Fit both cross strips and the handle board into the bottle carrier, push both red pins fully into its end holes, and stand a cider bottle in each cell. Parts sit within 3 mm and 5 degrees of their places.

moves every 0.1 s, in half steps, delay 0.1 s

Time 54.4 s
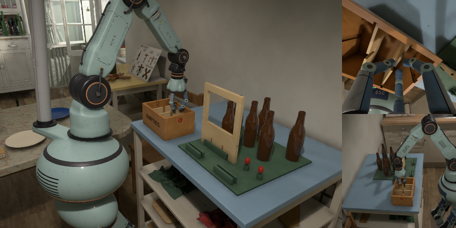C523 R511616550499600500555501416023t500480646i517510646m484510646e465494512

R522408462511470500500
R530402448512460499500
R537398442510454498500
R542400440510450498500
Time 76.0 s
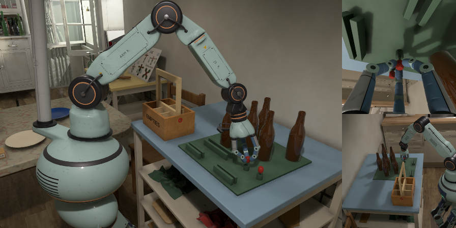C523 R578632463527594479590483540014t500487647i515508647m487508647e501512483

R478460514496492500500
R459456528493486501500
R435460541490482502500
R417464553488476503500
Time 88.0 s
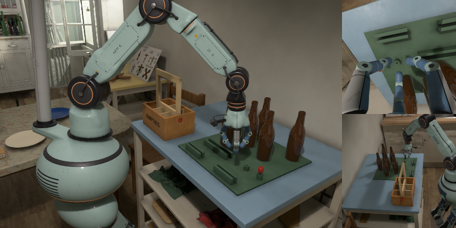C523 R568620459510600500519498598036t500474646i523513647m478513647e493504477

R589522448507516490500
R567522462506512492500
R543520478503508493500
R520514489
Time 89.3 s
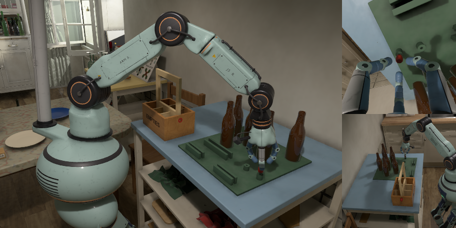C523 R587629448517598504530491595036t500474646i523513647m478513647e507520467

R500520500
R500510500
hold
hold
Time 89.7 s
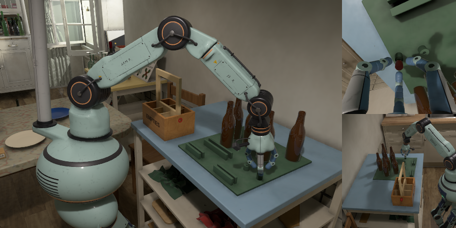C523 R587634448517598504530491595036t500474646i523513647m478513647e508523467

Rt500512500i490494500m510494500
hold
Rt500512500i489494500m511493500
Rt500503499i496498498m504497498
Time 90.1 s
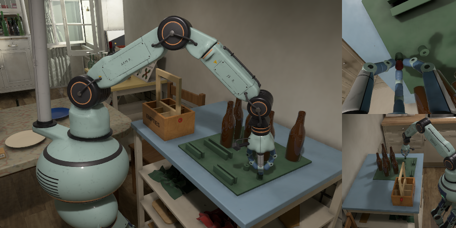C523 R587634448517598504530491595017t500484647i515509647m485509647e508523467

Rt500504497i493496496m507496496
Rt500508495i489494493m511494493
hold
hold
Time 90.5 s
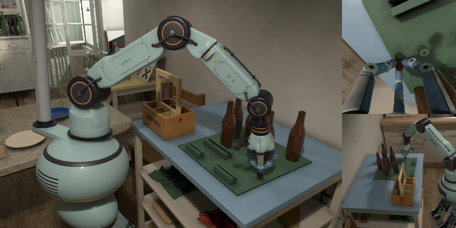C523 R587634448517598504530491595014t500485646i514508646m487507646e508523467

R500494500
R500488500
R497478501502500501500
R493470506503500503500
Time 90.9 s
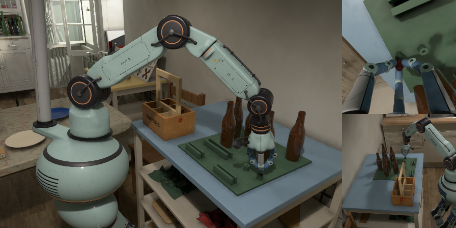C523 R587632448517598504530491595014t500486646i514508646m487507646e508522467

R483468519512502508500
R470472533520506514500
R449482549532508521500
R434494564540508527500
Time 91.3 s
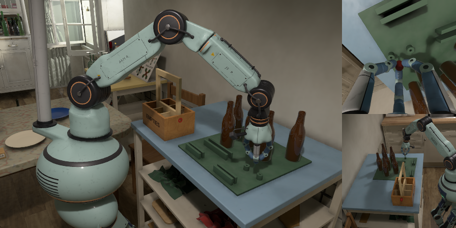C523 R581626454510598514534483593014t500486646i514508646m487507646e505519467

R426502572547508532500
R421506578550508536500
R421504578549506537500
R420504580549506537500
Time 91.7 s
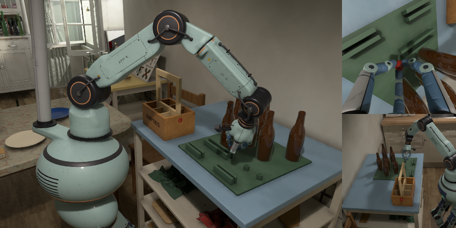C523 R564626471489588546546463581014t500486646i514508646m487507646e505519466

R419504582548506539500
R421504583546506543500
R422506586546506545500
R424508586546506545500
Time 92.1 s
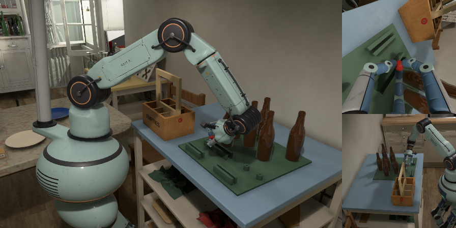C523 R546626490469561573562454564014t500486646i514507646m487507646e509524465

R426508587544506544500
R430506583539506544500
R441506572532506536500
R457504557523504526500
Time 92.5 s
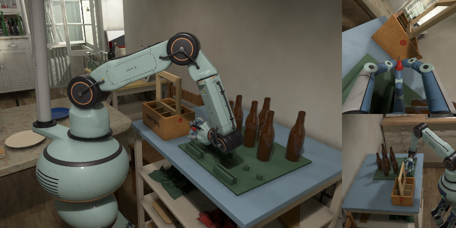C523 R530626509459524588579461547014t500486646i514507646m487507646e515535468

R469502539514502517500
R481502522507502510500
R491500511
R497500507502500501500
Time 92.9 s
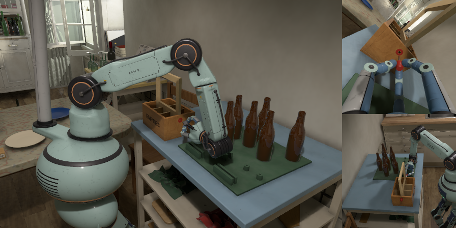C523 R524627516459512591584466542014t500486646i514507646m487507646e518540472

R498500504
R499500502
R499500502
hold
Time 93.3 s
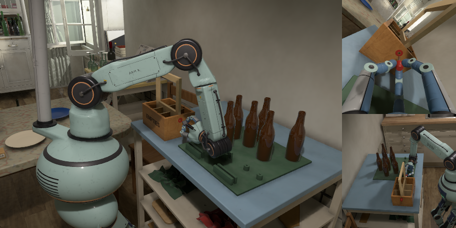C523 R524626517459511591584465542014t500486646i514507646m487507646e518540472

hold
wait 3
R498500504
R495500506
R494500508
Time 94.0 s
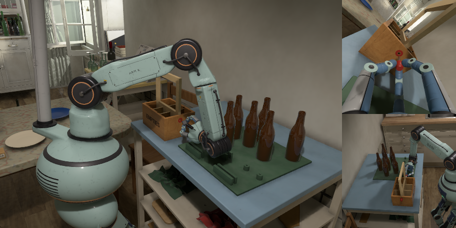C523 R523627518459511591584465542014t500486646i514507646m487507646e518540473

R494498508
R494498508
R494500508
R494500508
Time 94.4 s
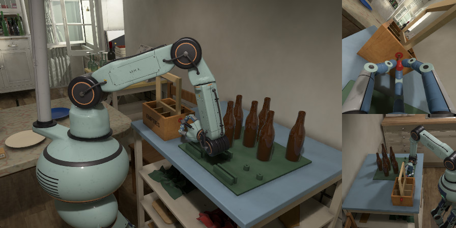C523 R522626520459511591584466542014t500486646i514507646m487507646e518539474

R493500510
R493500510
R493500510
R496500509
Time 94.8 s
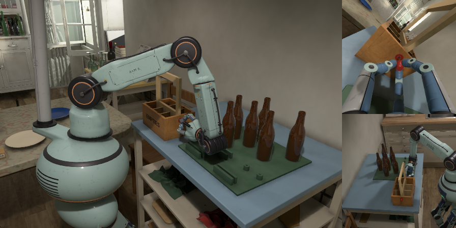C523 R521626522459511591584465542014t500486646i514507646m487507646e517538476

R497500507
hold
hold
R500500500
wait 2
R499500502
R497500503i491494495m509495495
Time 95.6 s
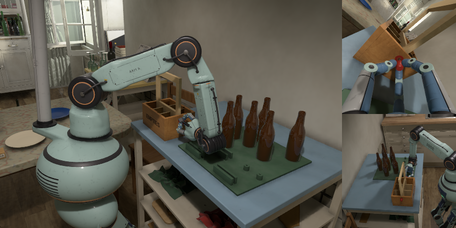C523 R520626523459511591584465542014t500486646i514507646m487507646e517538477

R494500508
R492500512
R492500512
R493500510
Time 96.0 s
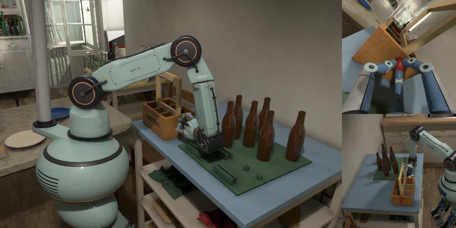C523 R519626525459511591584465542014t500485646i514507646m487507646e517538478

R494500508
R495500506
hold
hold
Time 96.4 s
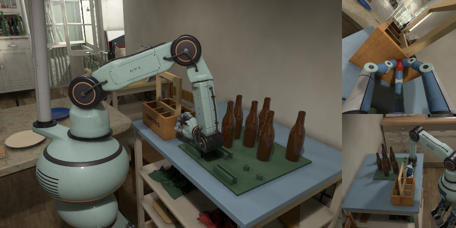C523 R518626527459511591584465542014t500486646i514507646m487508646e517537479

hold
Rt500506498i493496497m507496497
Rt500502499i497499499m502498499
Rt500499500i501500500m499500500
